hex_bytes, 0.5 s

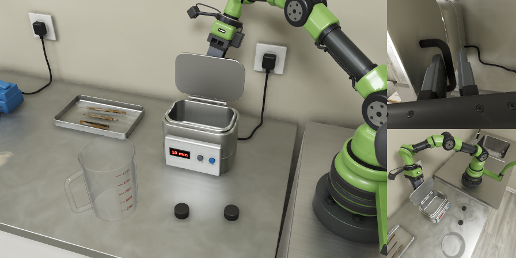R 54 459 903, -34 92 -22, 28 32 91, 18. Camera 1573, 0 60 80, 100 -1 0

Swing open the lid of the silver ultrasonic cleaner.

8007FF7AD800800800D1B
